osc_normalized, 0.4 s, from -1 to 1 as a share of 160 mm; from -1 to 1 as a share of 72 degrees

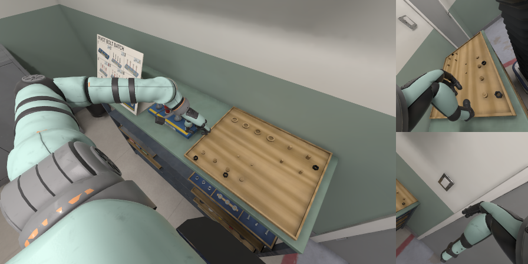R 405 -351 507, 0 0 -100, 100 0 0, 81, tips 13 -10 103, 18 89 104, 3 90 105. L 365 314 112, 0 1 -100, -48 88 1, 16, tips 14 -20 91, 14 -59 91, 6 -37 63. Base. Head 40 47. Camera 98 52 581, 45 44 -77, 64 -76 -6

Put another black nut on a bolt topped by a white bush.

[0.000, -0.002, -0.001, 0.000, 0.000, 0.000, -1.00, 0.000, 0.000, 0.000, 0.000, 0.000, 0.000, 0.000, 0.000, 0.000, -0.103, -0.528, -0.112, -0.001, 0.002, -0.175, 0.60, 0.000, 0.000, 0.000, 0.000, 0.000, 0.000, 0.000, 0.000, 0.000, 0.000, 0.000, 0.000, 0.000, 0.000]
